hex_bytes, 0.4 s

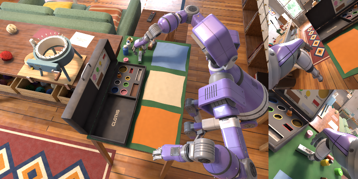R -3 1032 979, 1 100 0, -100 1 8, 34, tips 15 22 124, 24 71 125, 6 72 125, -10 40 66. L 117 888 218, 0 100 0, 98 0 -18, 96, tips 15 12 123, 21 -106 124, 4 -106 125, -13 -107 122. Base. Camera 1096, -4 84 54, 100 4 0

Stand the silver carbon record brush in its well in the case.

806802836800800800A46800800800800800800800800800800800800800800800800800800000800800800800800800800800800800800800800800800
